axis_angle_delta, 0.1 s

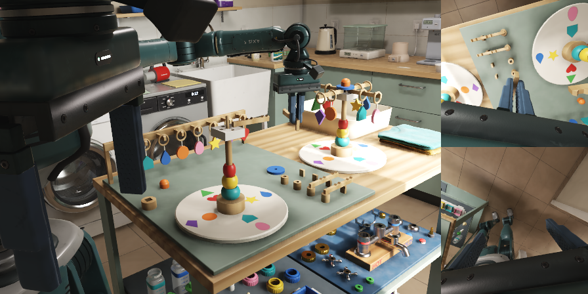R 339 -271 1237, 0 0 -100, 0 -100 0, 110. L 427 551 1073, -1 0 -100, -92 -40 0, 7. Base. Camera 488 -490 1372, -23 91 -34, 97 23 -5

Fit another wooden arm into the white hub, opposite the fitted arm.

right position: 0.0 0.0 0.0
left position: -2.0 -2.5 3.5; rotation: 0.00 0.00 1.00 22.5; gripper: 0.0
base: 0.0 0.0 0.0
